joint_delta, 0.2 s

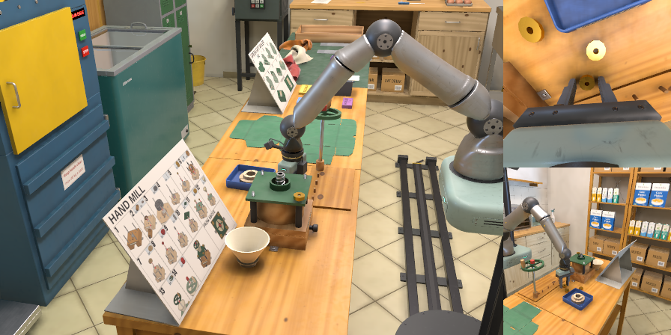R joints -2 49 3 95 -4 37 26, 589 42 18, -1 0 -100, -32 -95 0, 42. Torso joints 576. Base. Camera 382 1473 851, 20 -87 -46, -98 -22 -2

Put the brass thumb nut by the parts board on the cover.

R499505500498500496500500
